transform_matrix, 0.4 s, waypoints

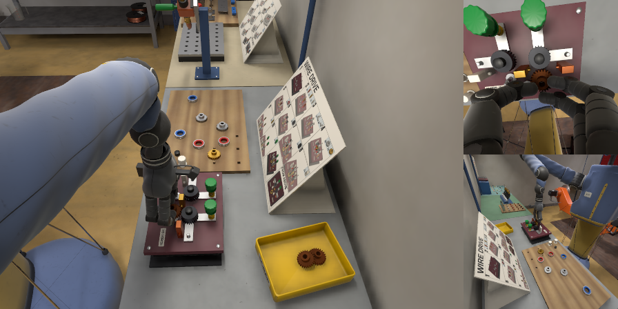R 572 -254 91, 0 1 -100, -41 -91 -1, 7, tips 0 -16 159, 15 20 160, -15 7 158. Base. Camera 590 -725 730, 21 67 -71, 96 -29 1
matrix: 0.913 -0.409 -0.003 0.572 -0.409 -0.913 0.009 -0.254 -0.007 -0.007 -1.000 0.091; gripper: 0.007; thumb: 0.000 -0.016 0.159; index: 0.015 0.020 0.160; middle: -0.015 0.007 0.158
base: 0.000 0.000 0.000

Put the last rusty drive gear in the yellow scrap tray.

matrix: 0.912 -0.410 -0.006 0.614 -0.410 -0.912 0.008 -0.286 -0.008 -0.005 -1.000 0.140; gripper: 0.000; thumb: 0.000 -0.012 0.156; index: 0.015 0.015 0.158; middle: -0.015 0.009 0.158
base: 0.000 0.000 0.001
